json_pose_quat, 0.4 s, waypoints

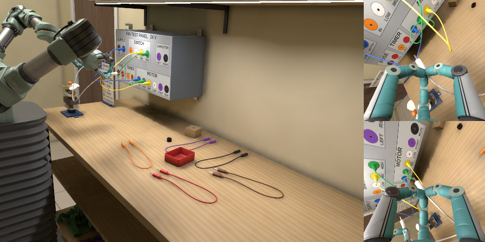R 494 -126 290, 77 14 -62, -63 16 -76, 1, tips 0 -6 130, 9 4 133, -9 4 133. L 492 83 297, 76 -13 -63, -32 -93 -19, 1, tips 0 11 132, 5 -2 129, -8 -5 133. Base. Camera -95 -1374 533, 59 74 -31, 79 -61 5
{"right": {"position": [0.494, -0.126, 0.290], "rotation": [0.372, -0.606, 0.664, -0.231], "gripper": 0.001, "thumb": [0.000, -0.006, 0.130], "index": [0.009, 0.004, 0.133], "middle": [-0.009, 0.004, 0.133]}, "left": {"position": [0.492, 0.083, 0.297], "rotation": [0.019, -0.884, 0.187, -0.427], "gripper": 0.001, "thumb": [0.000, 0.011, 0.132], "index": [0.005, -0.002, 0.129], "middle": [-0.008, -0.005, 0.133]}, "base": [0.000, 0.000, 0.000]}

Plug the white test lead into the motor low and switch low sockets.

{"right": {"gripper": 0.000, "thumb": [0.000, 0.001, 0.126], "index": [-0.006, -0.004, 0.121], "middle": [0.005, -0.003, 0.122]}, "left": {"position": [0.493, 0.083, 0.299], "rotation": [0.019, -0.884, 0.187, -0.428], "gripper": 0.000, "thumb": [0.000, 0.004, 0.127], "index": [-0.001, 0.001, 0.125], "middle": [0.002, 0.001, 0.125]}}
